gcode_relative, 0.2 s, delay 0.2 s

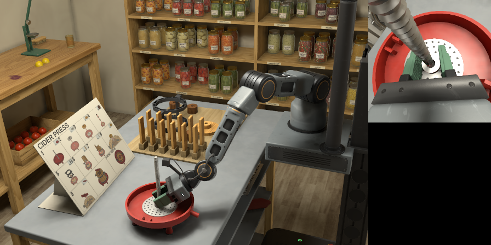R 440 586 75, 73 50 -46, 56 -83 -1, 33. Base. Camera -196 1665 971, 39 -81 -44, -91 -41 -5

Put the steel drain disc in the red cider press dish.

G91 G1 X0.0 Y0.0 Z0.0 A0.0 B0.0 C0.0 S49.2
